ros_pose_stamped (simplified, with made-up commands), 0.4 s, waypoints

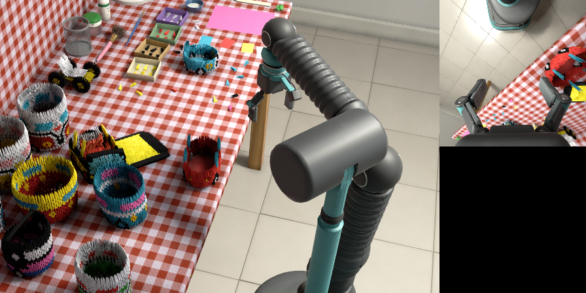R 367 13 149, 0 0 -100, 0 100 0, 96. Camera -736 835 1260, 63 -39 -67, -50 -87 3
pose: {position: {x: 0.3668, y: 0.0131, z: 0.1495}, orientation: {x: -0.002, y: -1.000, z: -0.001, w: 0.000}}
gripper: {position: 0.0960}

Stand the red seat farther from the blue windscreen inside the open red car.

pose: {position: {x: 0.4056, y: 0.0715, z: 0.1576}, orientation: {x: -0.140, y: -0.989, z: -0.040, w: 0.007}}
gripper: {position: 0.0860}
